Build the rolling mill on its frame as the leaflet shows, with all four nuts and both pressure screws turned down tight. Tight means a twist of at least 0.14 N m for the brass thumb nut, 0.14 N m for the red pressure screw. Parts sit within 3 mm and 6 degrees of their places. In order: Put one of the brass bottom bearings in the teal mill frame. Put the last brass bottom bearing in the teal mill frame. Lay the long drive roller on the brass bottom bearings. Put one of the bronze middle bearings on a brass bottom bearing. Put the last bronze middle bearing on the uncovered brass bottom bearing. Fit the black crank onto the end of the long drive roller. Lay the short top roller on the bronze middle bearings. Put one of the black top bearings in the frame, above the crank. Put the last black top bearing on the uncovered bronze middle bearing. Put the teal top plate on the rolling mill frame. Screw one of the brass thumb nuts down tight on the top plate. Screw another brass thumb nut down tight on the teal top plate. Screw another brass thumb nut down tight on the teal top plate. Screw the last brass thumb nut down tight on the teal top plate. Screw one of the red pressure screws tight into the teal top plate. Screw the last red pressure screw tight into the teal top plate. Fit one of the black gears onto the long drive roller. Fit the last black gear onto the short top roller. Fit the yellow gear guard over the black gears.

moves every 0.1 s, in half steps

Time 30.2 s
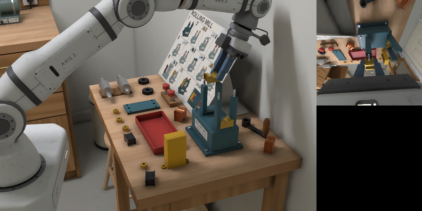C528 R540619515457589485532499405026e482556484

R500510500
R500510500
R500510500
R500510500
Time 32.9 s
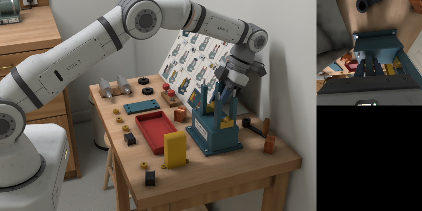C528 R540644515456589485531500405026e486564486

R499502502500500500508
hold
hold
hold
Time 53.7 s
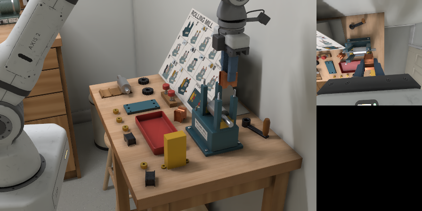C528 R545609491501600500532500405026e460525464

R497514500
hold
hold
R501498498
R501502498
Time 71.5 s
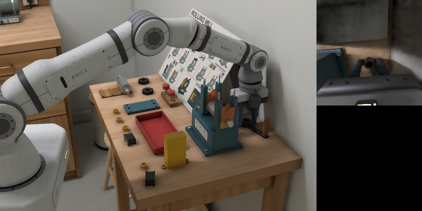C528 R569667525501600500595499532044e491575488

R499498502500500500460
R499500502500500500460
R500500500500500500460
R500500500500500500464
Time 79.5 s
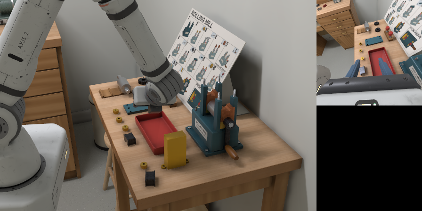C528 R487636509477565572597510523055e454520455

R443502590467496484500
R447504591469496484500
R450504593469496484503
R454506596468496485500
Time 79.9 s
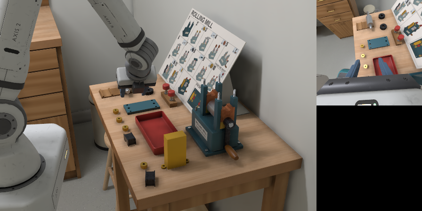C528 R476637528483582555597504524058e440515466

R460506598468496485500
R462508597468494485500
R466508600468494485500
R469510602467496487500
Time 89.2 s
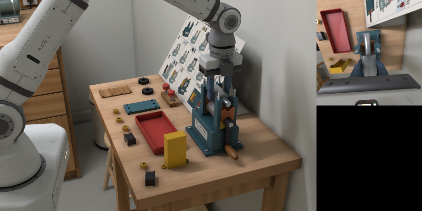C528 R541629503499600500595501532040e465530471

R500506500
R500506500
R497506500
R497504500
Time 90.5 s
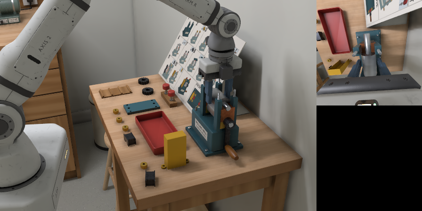C528 R541632503499600500595501532048e466531472

hold
hold
R500482500
R500464500
R500442497498500499500
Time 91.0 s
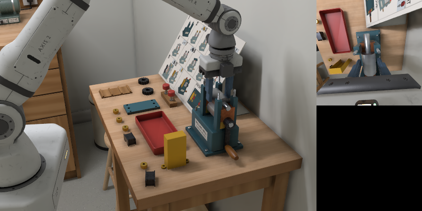C528 R541629503499600500595501532048e465530471

R495434494
R483442487498500499500
R463464479496500499500
R436494478492498497500
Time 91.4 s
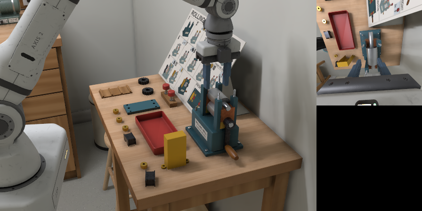C528 R537619501500600498595500532048e458525469

R414516484486496495497
R398532494483496492500
R394540503481496492500
R393546511481496492500
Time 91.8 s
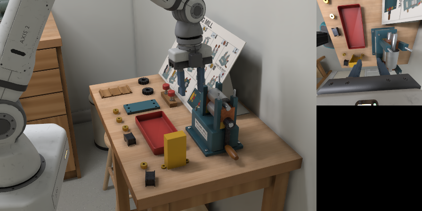C528 R519624499505599488594499534045e446518468

R395550515481496492500
R398552517481496492500
R398556520479498494500
R400558521479498494500
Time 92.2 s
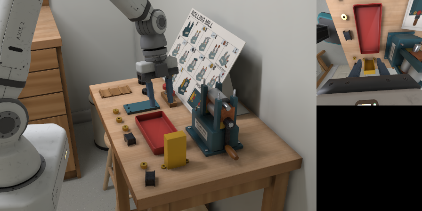C528 R498635502511596475593499536045e438517474

R404562522481496492500
R411564520484496495500
R420568519485498496500
R438566515
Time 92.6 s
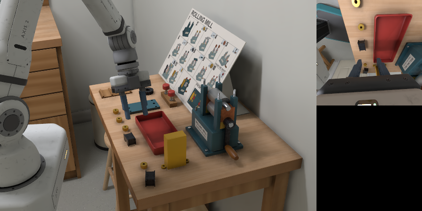C528 R479648506516591463592499539045e436520485

R457560513496500499500
R478546506
R492534501
R498518499
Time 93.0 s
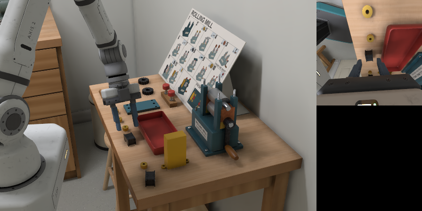C528 R474658508517591461592499539045e438525493

R500506500
hold
hold
R500510500
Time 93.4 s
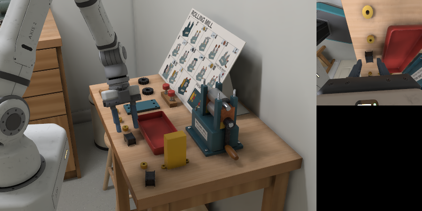C528 R474659508517591461592499539045e438525494

R500522500
R500526500
R500520500
R500512500
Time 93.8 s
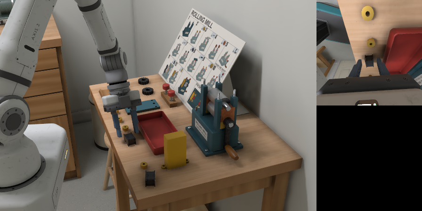C528 R474664508517591461592499539045e440528497

hold
hold
R500498500500500500460
R500498500500500500460
R500500500500500500460
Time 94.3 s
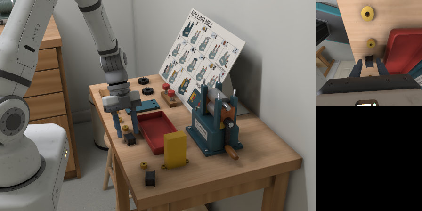C528 R474664508517591461592499539042e440528497

R500500500500500500460
R500500500500500500467
hold
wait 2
R500484500
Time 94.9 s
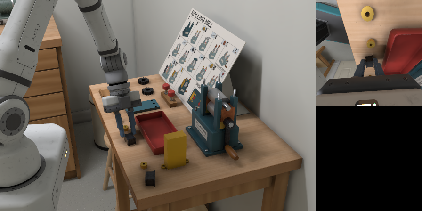C528 R474664508517591461592499539026e440528497

R503466500
R514446501501504498500
R533432503504510498500
R558426504508524499500
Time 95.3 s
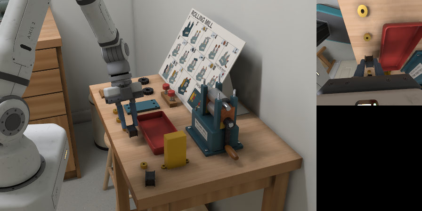C528 R477655509516591462593498536026e438523491

R574428502510540500500
R586434501511554499500
R590436499511562499500
R591438494511566499500
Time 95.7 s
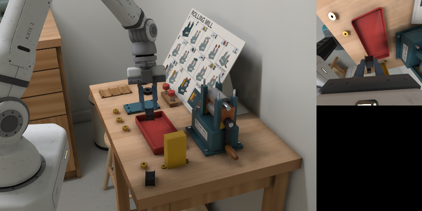C528 R493641509504594466600497502026e442522482

R590438491509568502500
R591440487506568502500
R589438483505566504500
R587438479501566506500
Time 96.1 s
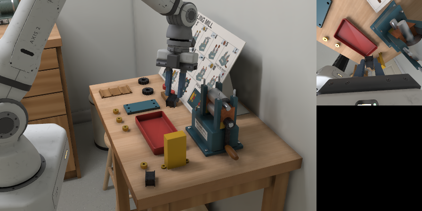C528 R511628506487596474590500456026e452525478

R586438478498566506500
R587440476494566508500
R586440471493566509500
R584442467493560509500
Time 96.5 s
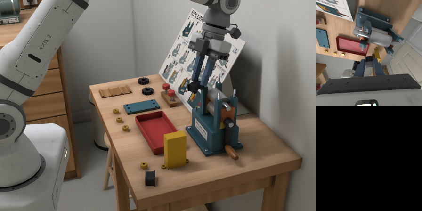C528 R529615501471594481560502420026e466533475

R581446464491552508500
R573458465492538507500
R561476467494524505500
R542502475496512502500
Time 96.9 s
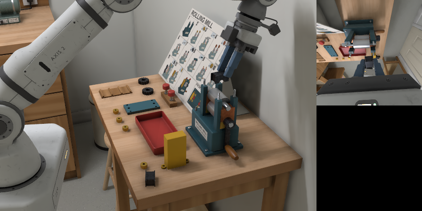C528 R544607494462591486534500406026e479544472

R527520485497506500500
R511528493
R505526496500500500500
hold
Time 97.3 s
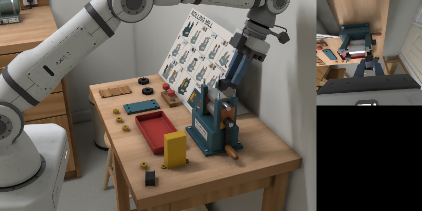C528 R547611492461591486532499405026e483549472

R500504500
hold
hold
R497498500
hold
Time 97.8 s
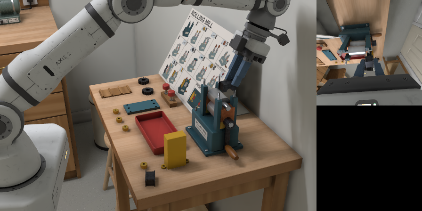C528 R547612492461591486532499405026e483549472

hold
R500502500
R500506500500500503500
R500510500
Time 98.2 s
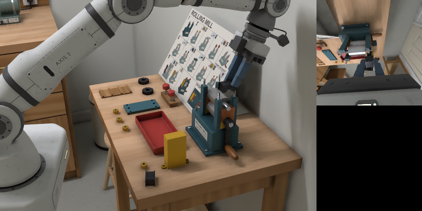C528 R547613492460591487532500405026e483549472

R500510500
R498510499
R498510499
R500512500
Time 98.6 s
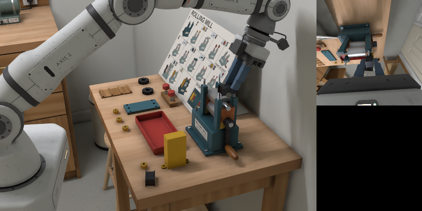C528 R547615492460591487532500405026e483550472

R500512500
R499510502
R500508500
R500510500
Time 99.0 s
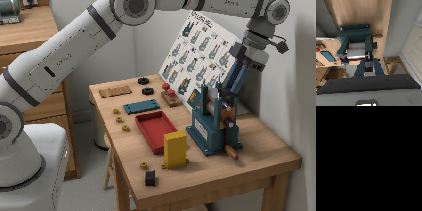C528 R547618492460591487532500405026e484550472

R500512500
R498510499
R498510499
R500510497
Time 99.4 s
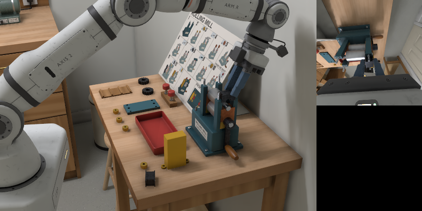C528 R547620492460591487532500405026e484551472

R500510500
R500510500
R500510500
R500510500
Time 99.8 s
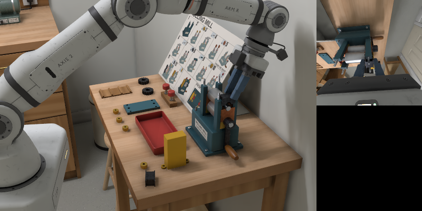C528 R547623492460591487532500405026e484552472

R500510500
R498512499
R498512499
R498508499
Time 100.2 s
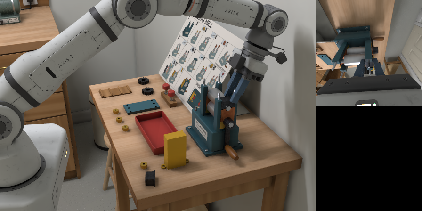C528 R547625492460591487532500405026e485552472

hold
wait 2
R500500500500500500510
R500500500500500500508
hold
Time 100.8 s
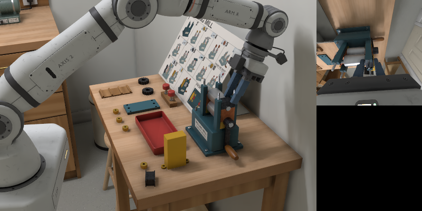C528 R547625492460591487532500405033e485552472

hold
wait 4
R504486501
R510472503
R510454503501498498500
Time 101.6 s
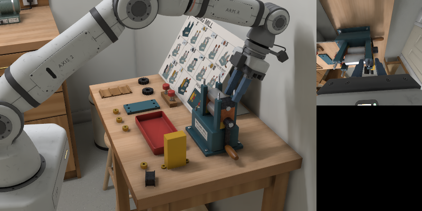C528 R548623492460591487532500405034e485553472

R500446500504496498503
R476446492510490497500
R452460478515484497504
R429482465526474492500
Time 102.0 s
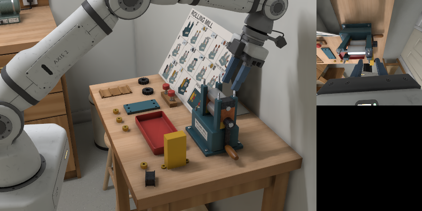C528 R545614491462592490538505408038e479544470

R416502455534464489500
R411518449537458485500
R414530448536456483505
R418542449535456481500
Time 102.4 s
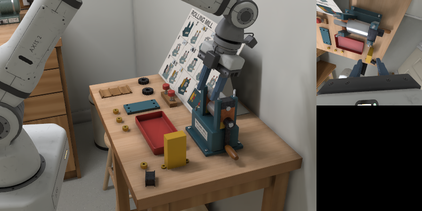C528 R528617481473596504563521425043e461525459

R422548450534456479500
R425552450533454477500
R427556451532454475500
R430560450531454473500
